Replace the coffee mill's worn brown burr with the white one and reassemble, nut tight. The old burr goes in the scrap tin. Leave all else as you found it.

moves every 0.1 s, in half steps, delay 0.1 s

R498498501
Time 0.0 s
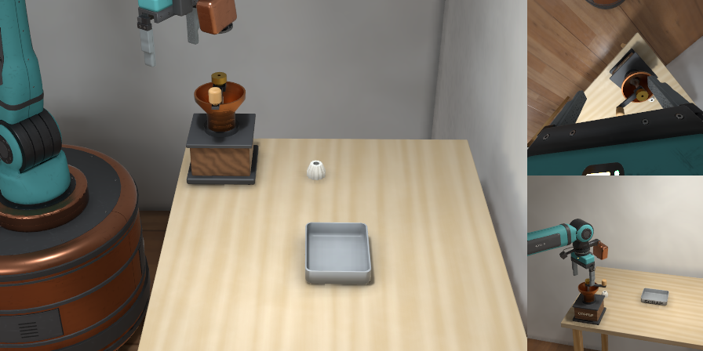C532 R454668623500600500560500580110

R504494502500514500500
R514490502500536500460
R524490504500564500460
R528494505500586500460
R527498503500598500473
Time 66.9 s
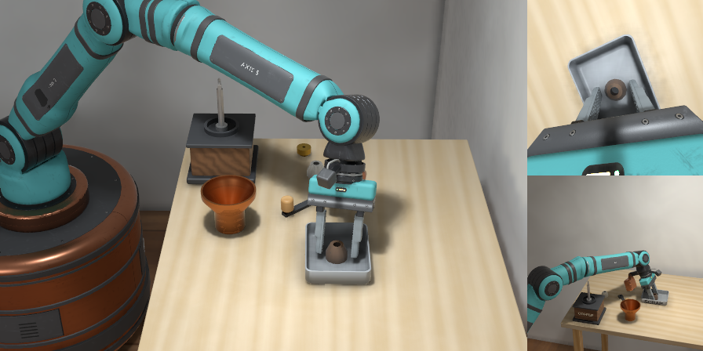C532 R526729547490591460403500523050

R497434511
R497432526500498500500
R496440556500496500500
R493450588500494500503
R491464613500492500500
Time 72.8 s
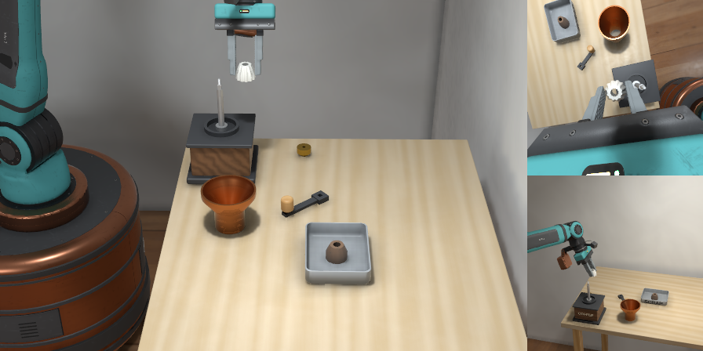C532 R486677621498591459400500505036

R433488514
R460520507
R480534504
R494526503
hold
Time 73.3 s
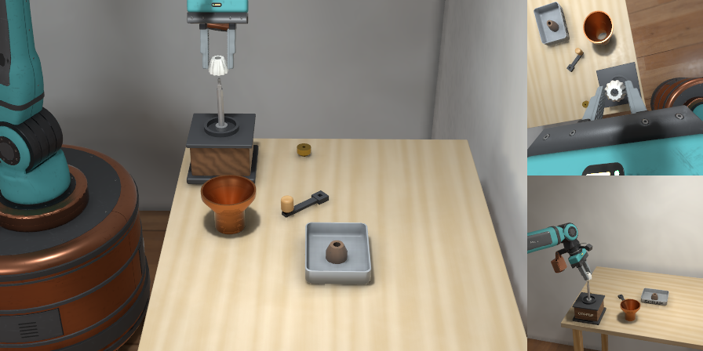C532 R475677623497591459400500506036

hold
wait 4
R498500500
R498504498
R498508498
R498510500
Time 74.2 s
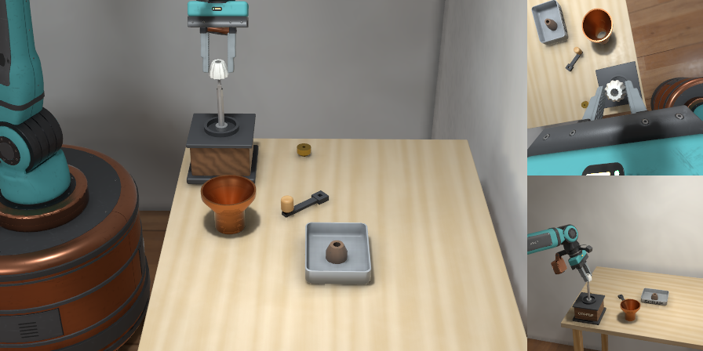C532 R475678623497591459400500506036

R498510502
R498510502500500498500
R498510500
R498510500
R498512500
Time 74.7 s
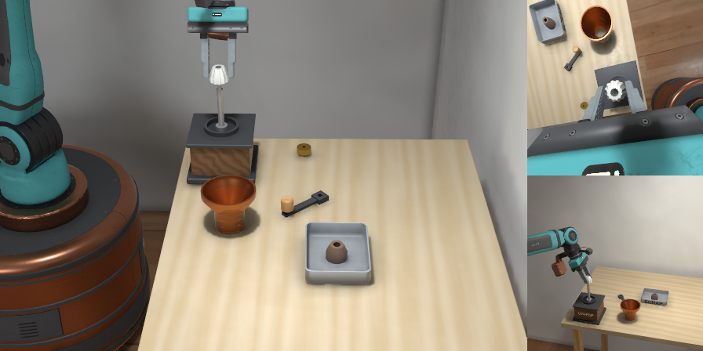C532 R475681623498591459400500506036

R498512502
R498512502
R498510502
R498510500
R498510500
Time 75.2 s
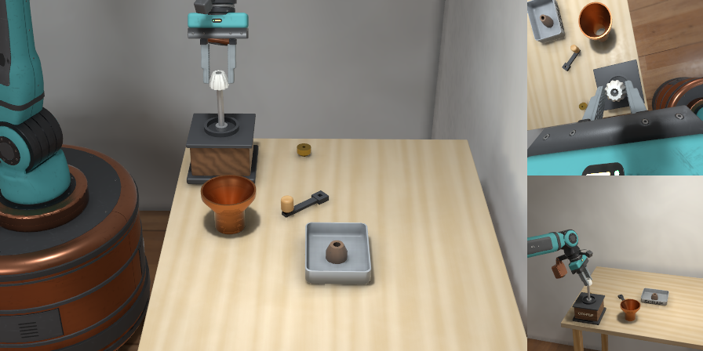C532 R475684623498591459400500506036

R498510500
R498510500
R498508500
hold
R498500502
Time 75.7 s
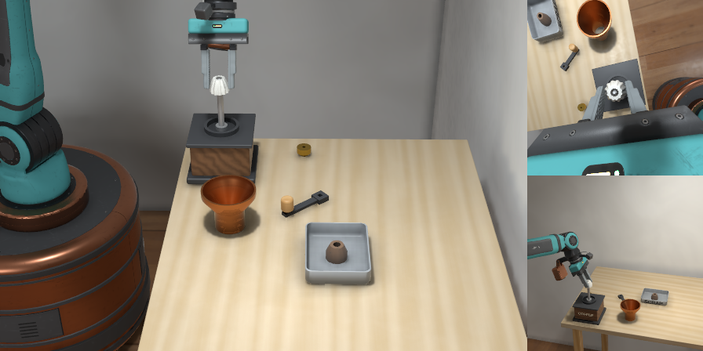C532 R475687623498591459400500506036

hold
hold
hold
R498516500
R498536500
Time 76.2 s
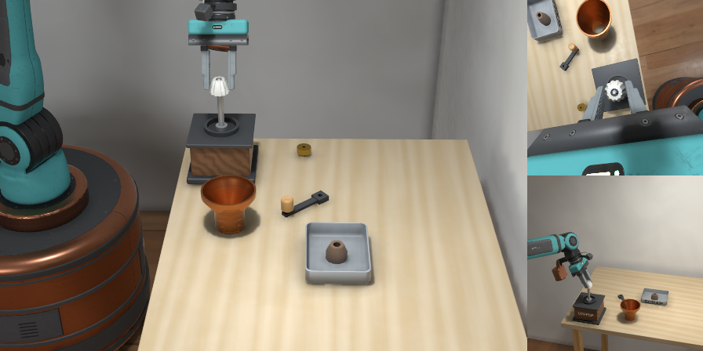C532 R475687623498591459400500506036

R500556500
R500562500
R498564502
R498560502
R498548502
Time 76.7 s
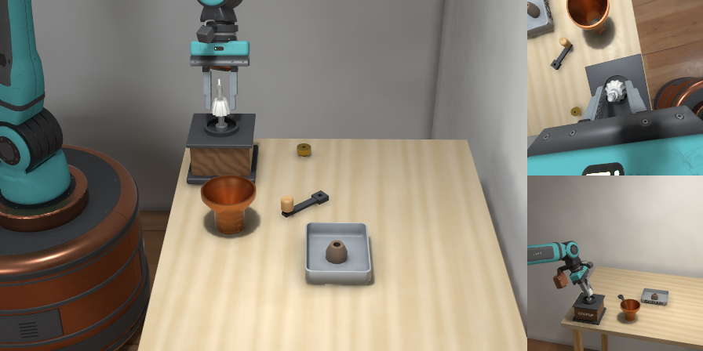C532 R475699623498591459400500506036

R498532500
R498516500
R498506500500500500514
hold
hold
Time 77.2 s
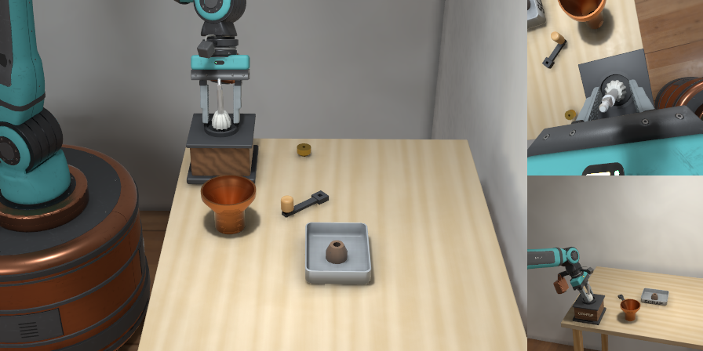C532 R475705623498591459400500506050

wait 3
R498474500
R498450500
R498414498504506500500
R498392496506514499540
R498380482512526499540
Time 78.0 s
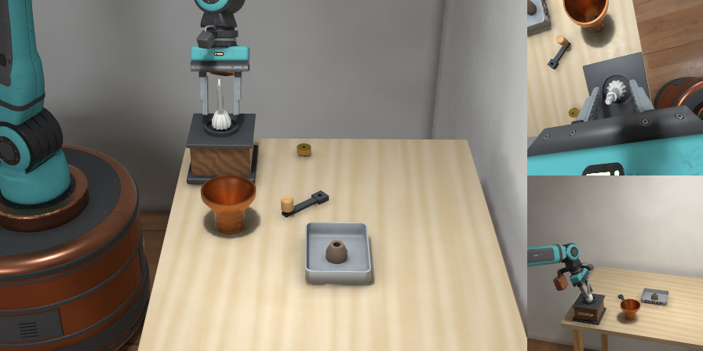C532 R475699623498591460400500506050

R499384468516534498540
R500412443518538497533
R503442423519542495500
R503482410519542494500
R505510407519542493500
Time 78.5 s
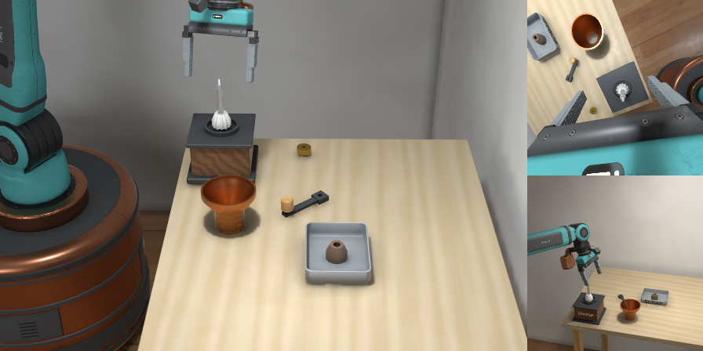C532 R475678615492595471404500529110

R505534409516542491500
R505544415515542490500
R506554418515542489500
R507562419516542487500
R509572418515542487500
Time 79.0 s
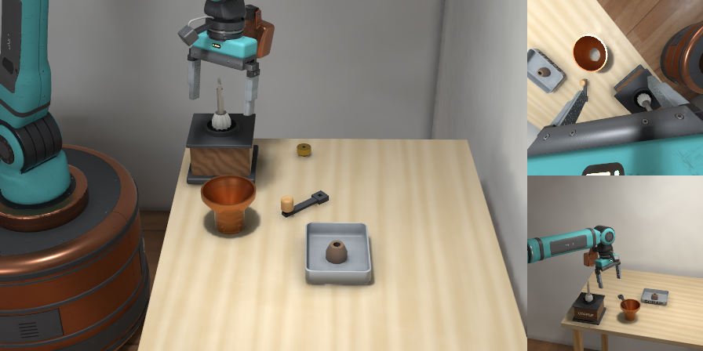C532 R477684596491599488418500558110

R509578417514540486500
R508582421510536488500
R507582426508530488500
R504568446
R503550467
